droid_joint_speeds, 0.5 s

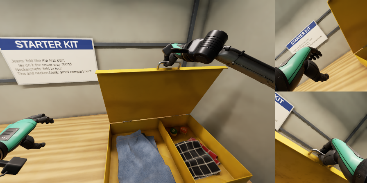R joints 92 66 -63 118 43 -65 56, 554 -234 1404, 66 1 -75, 75 0 66, 0, tips 13 45 122, 19 51 125, 4 50 123, -12 49 122, -28 58 109. L joints 44 103 -59 142 -4 -36 98, 447 290 1172, 61 -5 -79, -79 7 -61, 69, tips 15 -5 124, 22 -89 125, 4 -89 125, -13 -90 122, -28 -91 108. Torso joints 394. Base. Head -10 24. Camera 98 -16 1487, 89 -16 -42, -17 -98 0

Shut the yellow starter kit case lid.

[-0.01, 0.04, 0.01, 0.07, -0.01, -0.03, 0.03, 1.00, 0.000, 0.000, 0.000, 0.000, 0.000, 0.000, 0.000, 0.000, 0.000, 0.001, -0.007, -0.004, -0.004, 0.002, 0.001, 0.00, 0.01, 0.00, 0.00, 0.00, 0.00, 0.00, 0.27, 0.000, 0.000, 0.000, 0.000, 0.000, 0.000, 0.000, 0.000, 0.000, 0.000, 0.000, 0.000, 0.000, 0.000, 0.000, -0.001, 0.000, 0.000, 0.000, 0.00, 0.00]
